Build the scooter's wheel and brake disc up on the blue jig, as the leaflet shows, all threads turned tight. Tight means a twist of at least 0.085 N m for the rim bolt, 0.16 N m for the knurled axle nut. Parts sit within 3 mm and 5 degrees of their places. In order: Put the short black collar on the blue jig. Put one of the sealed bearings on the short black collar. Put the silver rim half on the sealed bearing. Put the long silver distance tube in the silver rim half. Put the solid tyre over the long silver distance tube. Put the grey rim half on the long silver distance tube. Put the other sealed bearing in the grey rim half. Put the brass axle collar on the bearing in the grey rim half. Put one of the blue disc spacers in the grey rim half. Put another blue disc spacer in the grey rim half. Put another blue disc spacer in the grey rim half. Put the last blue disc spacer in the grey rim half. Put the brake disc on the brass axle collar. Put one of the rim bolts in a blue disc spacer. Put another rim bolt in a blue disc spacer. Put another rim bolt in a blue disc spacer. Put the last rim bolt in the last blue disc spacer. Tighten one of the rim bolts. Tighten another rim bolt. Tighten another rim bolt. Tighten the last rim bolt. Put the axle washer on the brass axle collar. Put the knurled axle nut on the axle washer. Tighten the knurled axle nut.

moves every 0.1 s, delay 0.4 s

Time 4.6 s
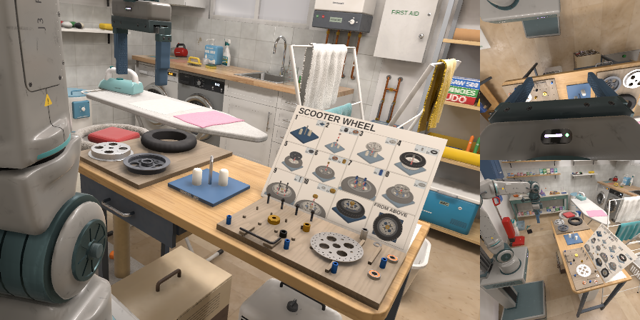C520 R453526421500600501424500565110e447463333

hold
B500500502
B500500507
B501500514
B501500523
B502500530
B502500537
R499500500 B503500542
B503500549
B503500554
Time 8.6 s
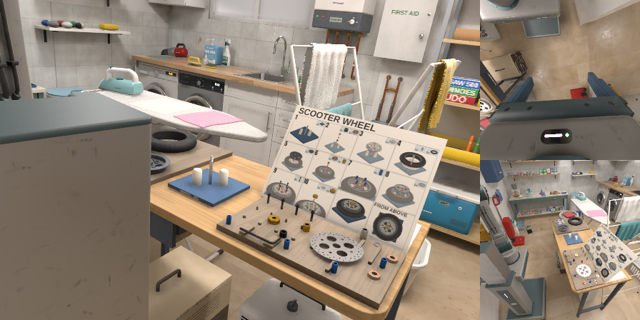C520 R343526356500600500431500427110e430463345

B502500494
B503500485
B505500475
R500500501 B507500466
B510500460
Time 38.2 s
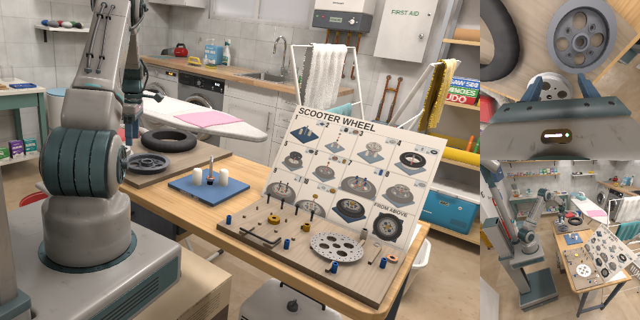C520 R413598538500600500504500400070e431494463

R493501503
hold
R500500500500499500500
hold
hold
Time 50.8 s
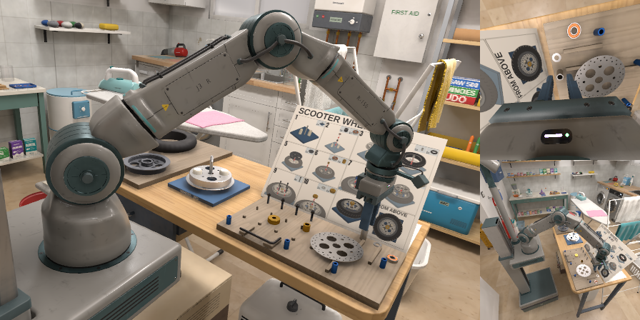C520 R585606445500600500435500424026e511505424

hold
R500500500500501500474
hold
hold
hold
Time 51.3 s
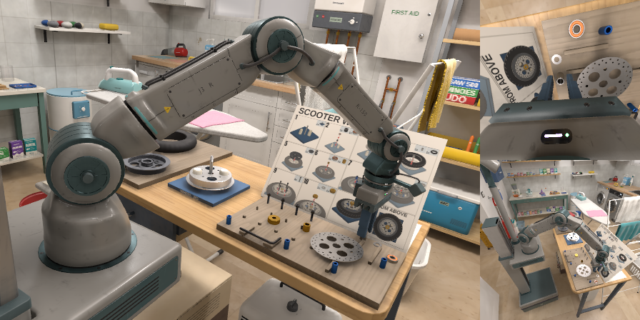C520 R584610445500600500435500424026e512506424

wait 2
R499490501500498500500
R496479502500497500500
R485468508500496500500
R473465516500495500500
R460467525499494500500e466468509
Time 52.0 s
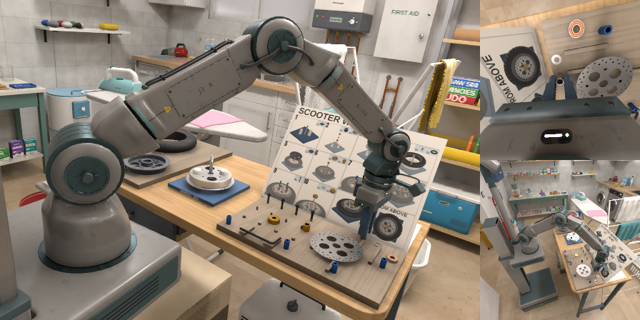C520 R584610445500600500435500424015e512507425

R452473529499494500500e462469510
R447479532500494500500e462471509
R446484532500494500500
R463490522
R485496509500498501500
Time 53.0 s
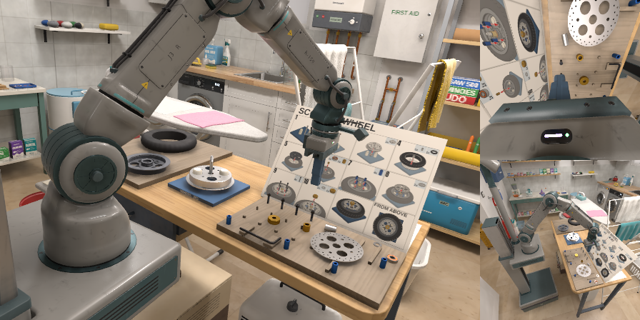C520 R554588463500600500447500415000e487484428

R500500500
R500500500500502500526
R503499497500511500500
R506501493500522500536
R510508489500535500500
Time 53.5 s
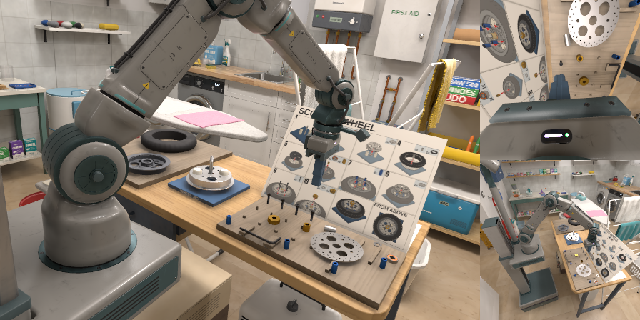C520 R554588463500600500447500415000e488485428

R512515487500545500500
R514520486499550500500
R514522485499550500500
R514523486500550500500
R513521486500548500500e508516515
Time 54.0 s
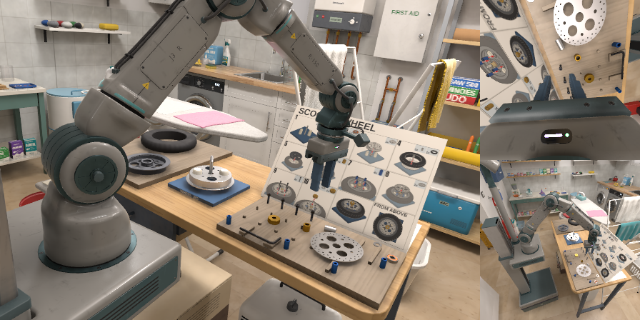C520 R557590460500600500420500440036e488486429

R511518488500539500500
R507513492499528500500
R504507495500515499500
R502502498500505499500
hold
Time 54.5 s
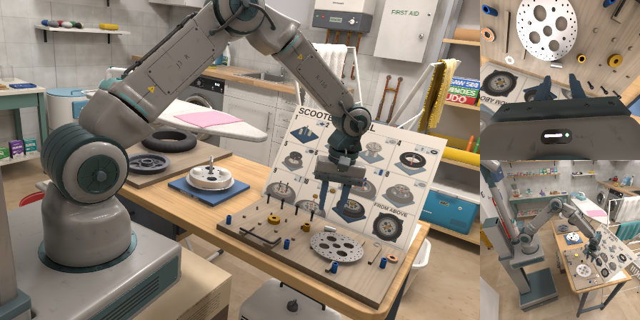C520 R564601453499600500403499523036e493493436

hold
R499506500
R499512500
R500516500
R500516500
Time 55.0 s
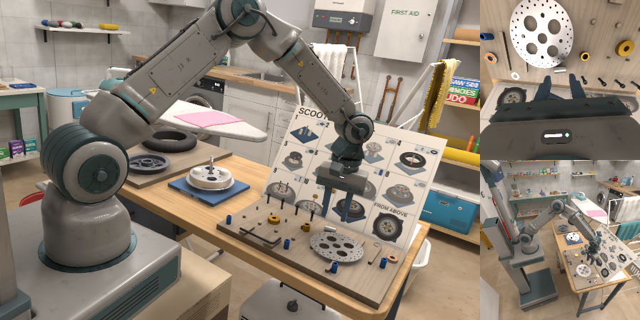C520 R566604451500600500409500541036e494496438

R500514500
R500513500
R500508500
R499504500
hold
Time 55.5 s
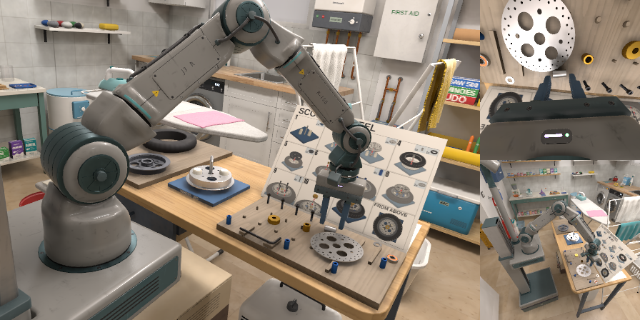C520 R565611451500600500409500541036e496498439

hold
R500500500500500500464
hold
hold
hold
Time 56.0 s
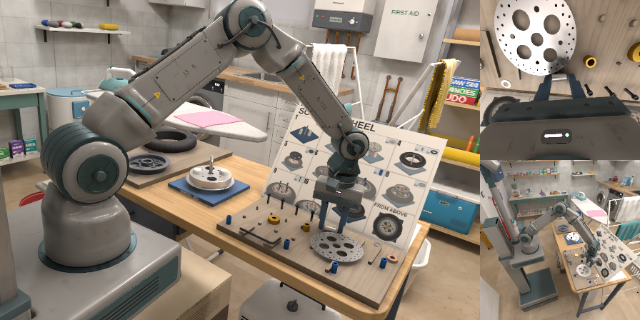C520 R565614451500600500409500541036e498500440

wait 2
R501490501
R501482502
R504484506
R507495509
R507509507
R503516503
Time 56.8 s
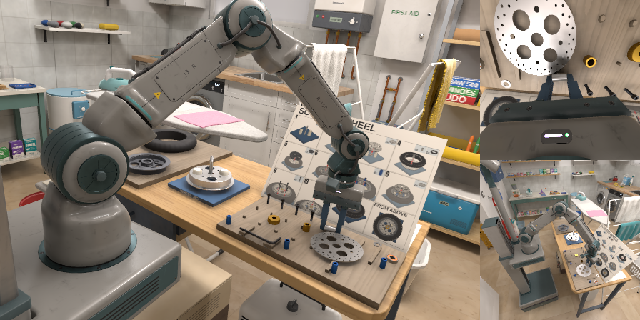C520 R566613451500600500409500541028e497500439

R501513500
R500507500500500500510
R500502500500500500508
hold
hold
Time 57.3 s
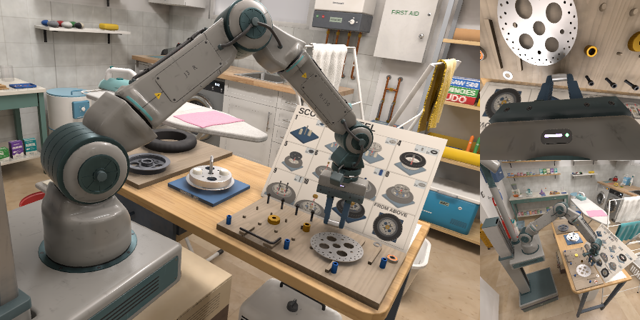C520 R568612454500600500409500541028e498501440

hold
hold
hold
hold
hold
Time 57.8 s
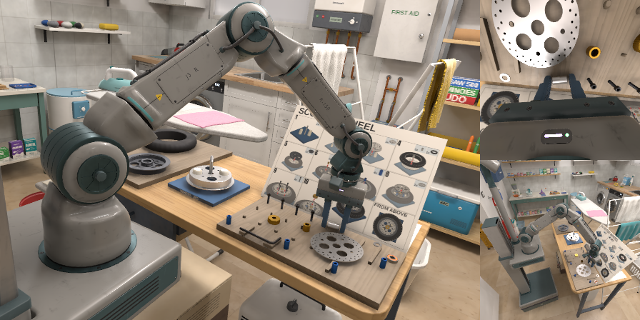C520 R568614454500600500409500541036e499502441

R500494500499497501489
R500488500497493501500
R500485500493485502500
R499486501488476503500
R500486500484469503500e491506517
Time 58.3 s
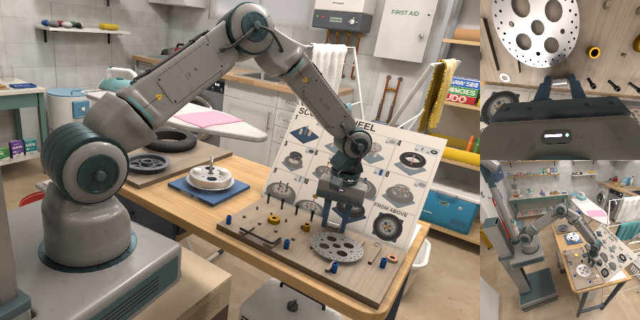C520 R568614454500600500409500541036e499502441

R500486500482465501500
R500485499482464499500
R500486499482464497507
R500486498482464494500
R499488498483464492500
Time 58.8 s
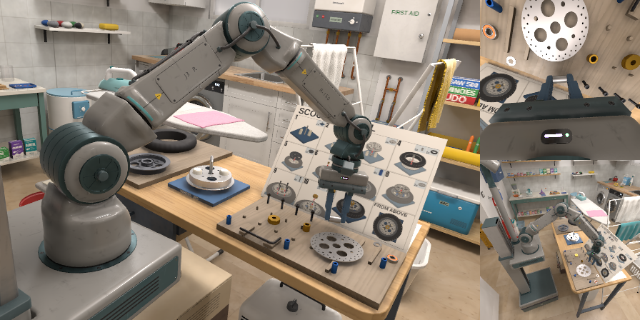C520 R568607454499599484400500510028e496503444

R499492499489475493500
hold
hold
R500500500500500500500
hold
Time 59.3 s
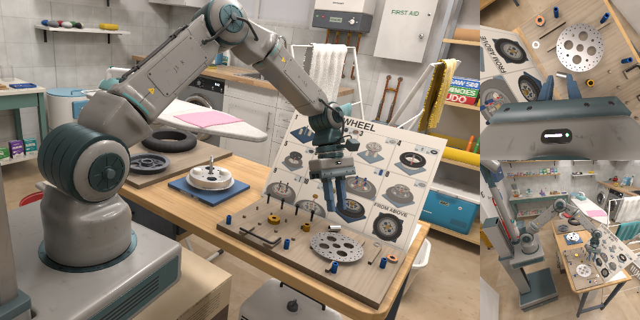C520 R568600453525588460415500447025e485500452

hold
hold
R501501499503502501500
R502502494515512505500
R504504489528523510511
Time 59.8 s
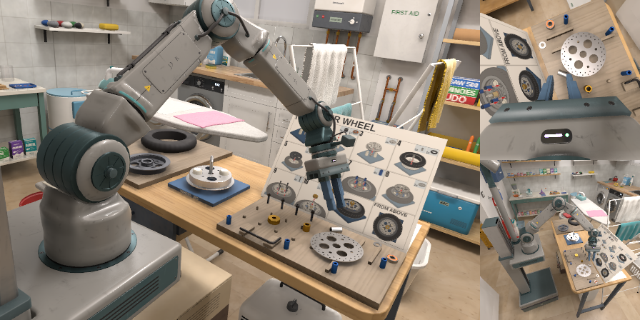C520 R567599453531586459420500439025e482498453

R503510490534530515500
R500514497532529517500
R499511503520519512500
R499504502509508505500
hold
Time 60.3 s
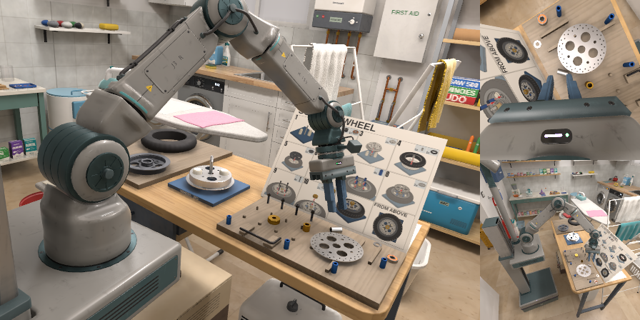C520 R568600451520594473412505454033e488495444

R499499501
R500500500
hold
hold
R500506500
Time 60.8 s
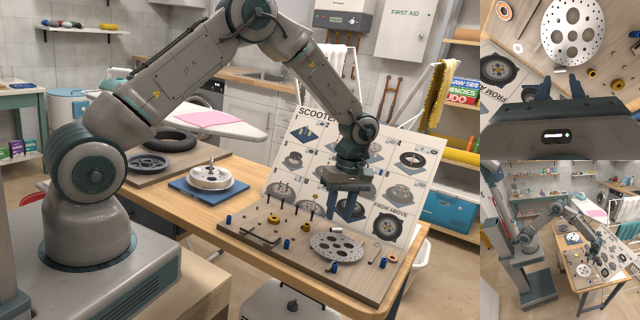C520 R568604451500600500402500481036e499495431

R501512500
R500516500
R500516500
R500515500
R500513500
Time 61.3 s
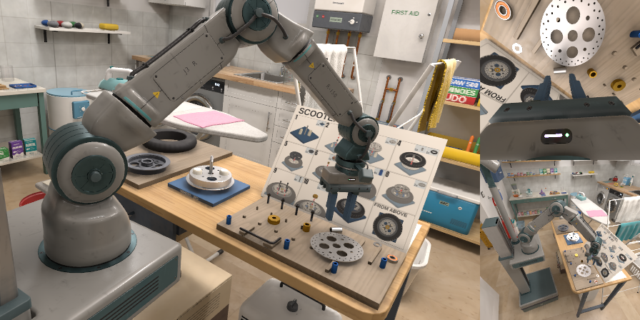C520 R568606451500600500402500481036e499495431

R500509499
hold
R500501500
R500500500500500500464
hold
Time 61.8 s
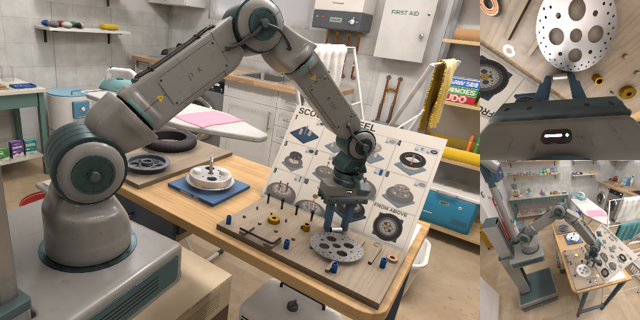C520 R568613451500600500402500481036e502499432

hold
hold
hold
hold
R500494501500508500500
R500490503500517500500
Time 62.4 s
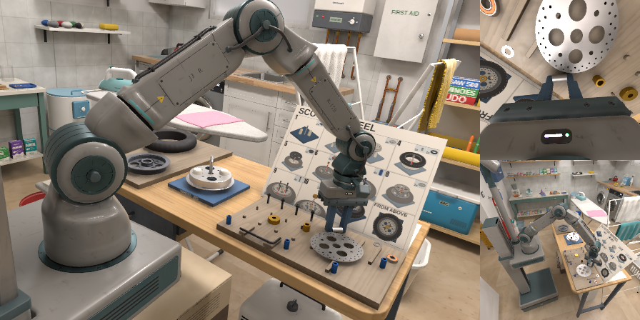C520 R568614451500600500402500481028e503500432

R500491508499521500500
R499497512499519500500
R500504510500512500500
R500508505e500507508
R500508501e501505506
R499505501500500500510e501503503
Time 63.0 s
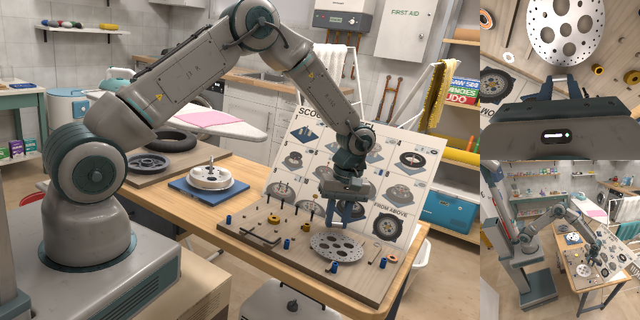C520 R568611453500600500400500503028e501499434

R500502500500500500508
hold
hold
hold
hold
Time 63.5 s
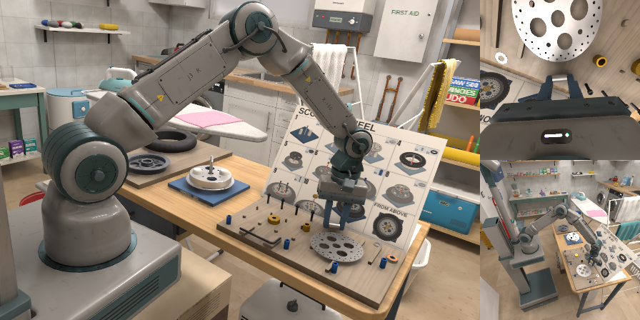C520 R568614455500600500401500511037e501502438

hold
hold
hold
R500499500
R500495500
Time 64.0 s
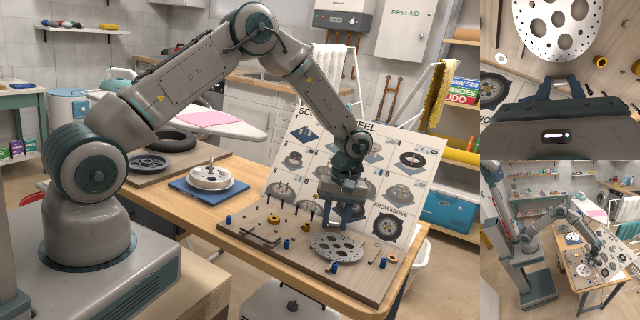C520 R568614455500600500401500511036e501502438

R500491500
R500488500
R500487500501503500500
R500490500506515498500
R500493500511528497500
R499495499514535495500
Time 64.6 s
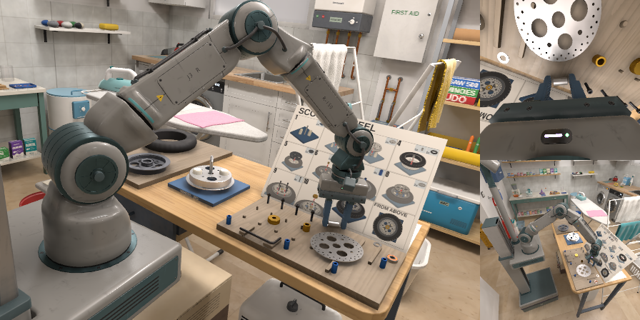C520 R568612455500600500401500510036e500501437

R500496500514536493489
R500496500513536491500
R500496500511536490500
R500496501510536489500
R500496501509536487500
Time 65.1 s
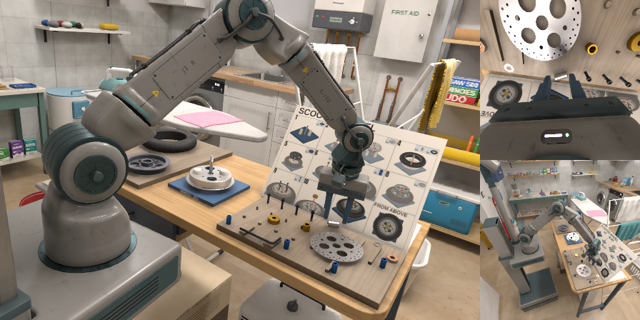C520 R568607455506599512409500542036e497495433

R500496501507536486500
R500496501504535486500
R500498502502533486500
R500500503500531487500
R501499502500523489500e458532562
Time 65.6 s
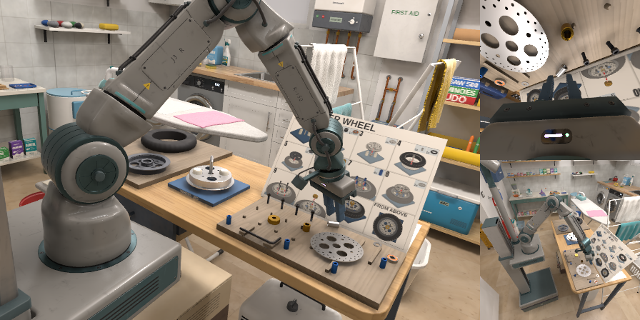C520 R569605455536591519454500589025e489487431

R501496504
R502498499500503498500
hold
R500501501499500500500
hold
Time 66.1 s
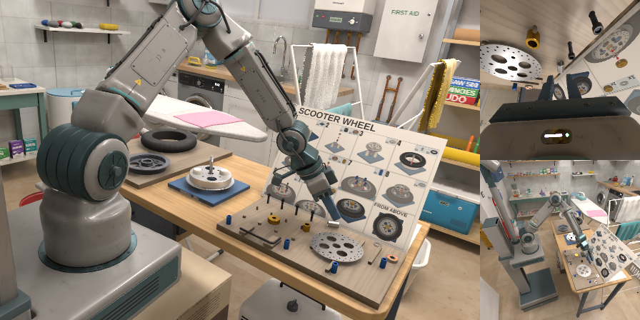C520 R568605456560580496508500600025e471496457

hold
R500500500
R500504500
R499512500
R500517500
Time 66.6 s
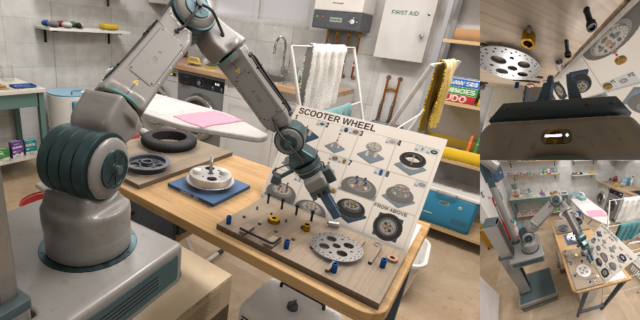C520 R569604456561579494510500599025e469498460

R500518500
R500514500
R500508500
R499503500
hold
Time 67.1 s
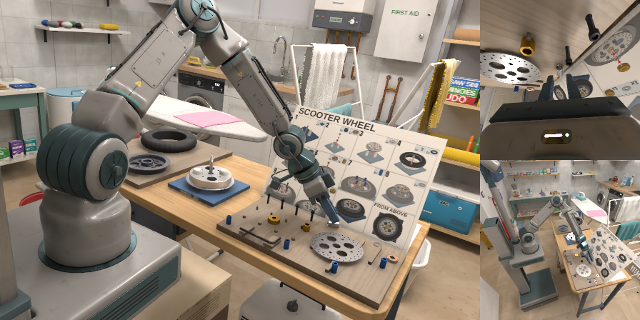C520 R569608456561579493511500599025e472499459

R500500500
hold
R500500500500500500475
hold
hold
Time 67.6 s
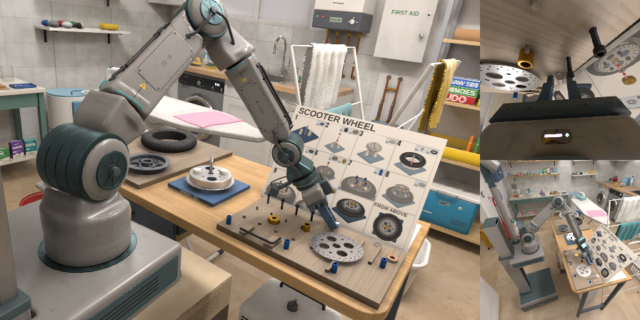C520 R568612456561579493510500599025e476499458

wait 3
R500496500
R500493500500500501500
R500491500501503505500e484510517
R500491500502507511500e480521527
R501490502503512518500e488528527
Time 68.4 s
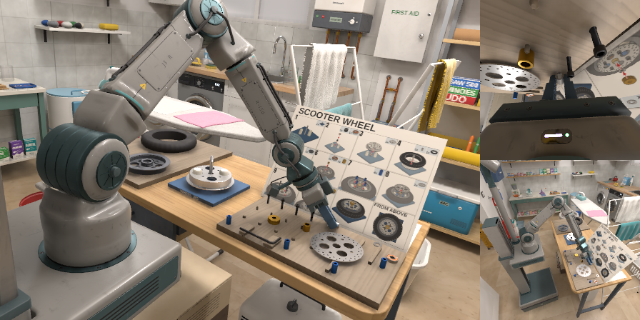C520 R569612456561579493510500599015e476499458

R500490500505516523500e506525515
R500490498508520528500
R500491498512523532500
R500491498515524533500
R499493498518524532500
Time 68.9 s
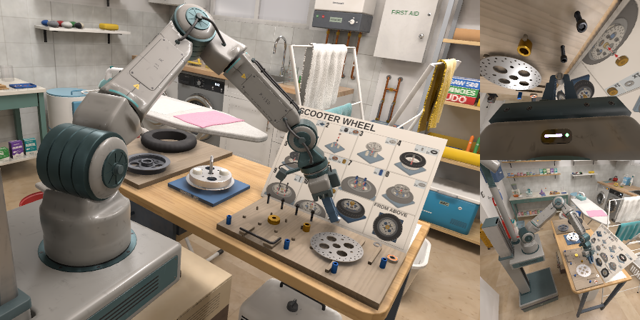C520 R569607456544589490522500598015e469506466

R497496498522524530500
R497501498524524529500e551511460
R498506499527523526500
R499509500529524524500
R500509500531524521500
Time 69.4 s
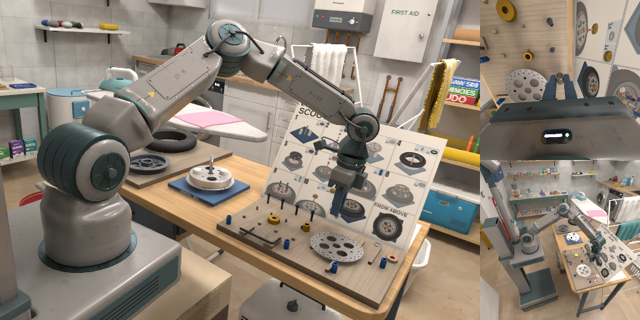C520 R568603456490599507559500580015e490512458

R501508499530523518500
R501504499520515511500e518510476
R501501500509507504500
hold
hold
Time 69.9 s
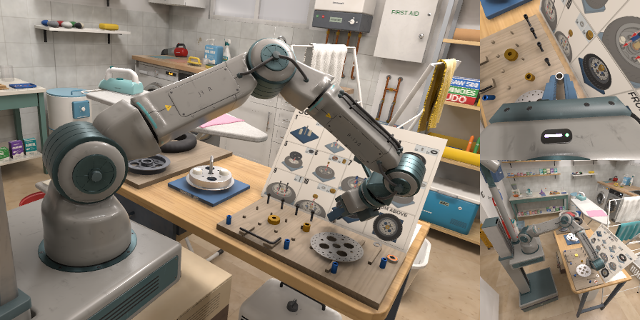C520 R567607455465572560587500550015e512518438

R500504499
R500507500
R500508500
R500506500
R500504500
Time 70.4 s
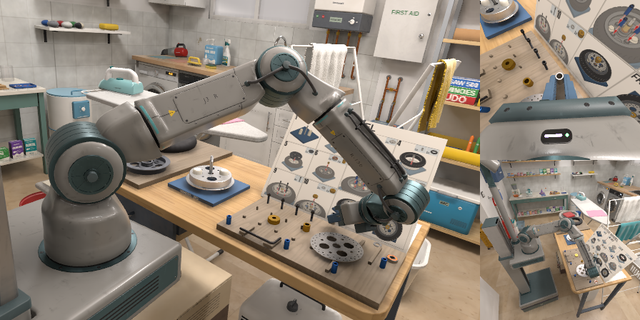C520 R567607455468561572591500541015e517521431

R500503500
hold
hold
R500501499500500500510
hold
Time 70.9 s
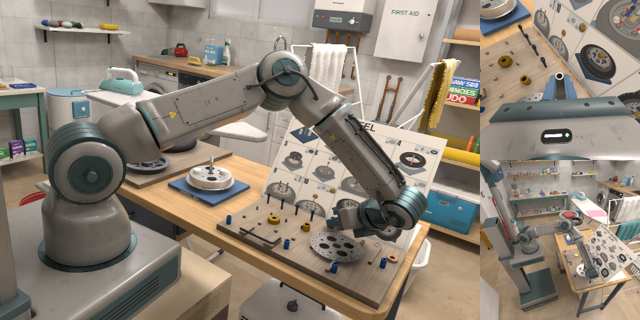C520 R567611455468561572591500541015e518523431

R500501500
hold
R500498501498500499500
R500489500487500494500
R499478500474500488500
R498472502465499484500e447463545
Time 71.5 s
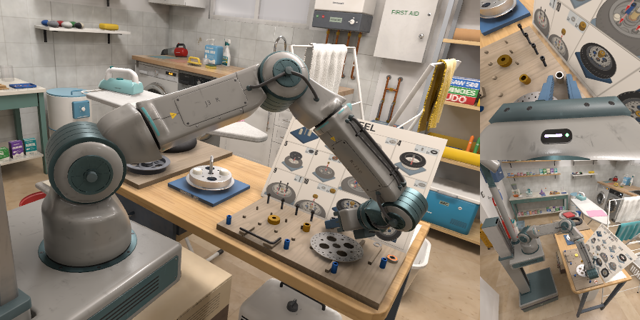C520 R567611455468561572591500541025e518523431

R499475500460500482500e441475552
R501490499458500481500e442494556
R501504500460500482500e448513555
R501508501473500488500
R501503500
